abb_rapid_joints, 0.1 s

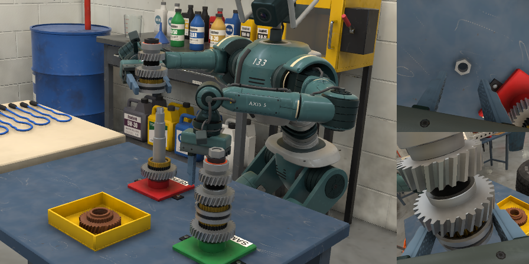R joints 92 2 -76 63 -56 37 -39, 538 229 1063, 9 96 -26, 100 -10 -1, 72. L joints 97 68 -92 96 91 -93 -110, 468 388 865, 4 2 -100, 66 -75 1, 48. Torso joints 261. Base. Camera 1039 1483 1362, -43 -85 -29, -90 44 4
T_ROB_R: MoveAbsJ [91.6,1.5,-75.5,63.3,-55.9,36.9,-39.2], vmax, fine, tool0;
T_ROB_R: g_MoveTo 71.6;
T_ROB_L: MoveAbsJ [96.6,67.5,-91.5,95.8,91.0,-92.8,-110.3], vmax, fine, tool0;
T_ROB_L: g_MoveTo 47.8;
Set_torso [260.6];
Set_base [0.0,0.0,0.0];

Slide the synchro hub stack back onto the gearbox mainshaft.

T_ROB_R: MoveAbsJ [90.3,-1.3,-77.2,63.0,-57.4,33.1,-38.7], vmax, fine, tool0;
T_ROB_R: g_MoveTo 61.6;
T_ROB_L: MoveAbsJ [96.5,66.7,-93.1,92.5,92.5,-92.1,-112.1], vmax, fine, tool0;
